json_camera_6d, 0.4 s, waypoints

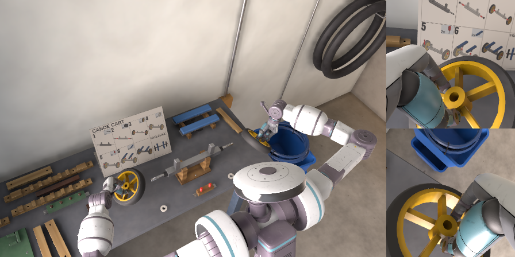R 388 70 2064, -59 75 31, 63 19 75, 14, tips 21 35 152, 23 82 155, 9 56 78. L -356 311 1851, 53 28 80, 57 58 -58, 14, tips 20 -34 153, 23 -81 155, 9 -56 79. Base. Camera 1758, 8 -63 -77
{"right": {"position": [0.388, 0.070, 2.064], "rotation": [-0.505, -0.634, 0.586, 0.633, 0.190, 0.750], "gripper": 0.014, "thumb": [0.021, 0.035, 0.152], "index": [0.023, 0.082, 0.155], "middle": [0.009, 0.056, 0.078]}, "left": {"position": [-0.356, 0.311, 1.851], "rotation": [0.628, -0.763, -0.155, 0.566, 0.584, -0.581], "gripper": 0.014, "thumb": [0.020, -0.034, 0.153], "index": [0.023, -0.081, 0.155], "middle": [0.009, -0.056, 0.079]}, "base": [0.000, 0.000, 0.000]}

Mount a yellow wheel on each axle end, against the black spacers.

{"right": {"position": [0.369, 0.049, 2.045], "rotation": [-0.494, -0.591, 0.637, 0.455, 0.449, 0.769], "gripper": 0.000, "thumb": [0.028, 0.076, 0.135], "index": [0.031, 0.040, 0.135], "middle": [0.009, 0.056, 0.078]}, "left": {"position": [-0.335, 0.294, 1.853], "rotation": [0.411, -0.834, -0.368, 0.559, 0.550, -0.621], "gripper": 0.000, "thumb": [0.029, -0.077, 0.135], "index": [0.031, -0.037, 0.134], "middle": [0.009, -0.056, 0.079]}, "base": [0.000, 0.000, 0.000]}
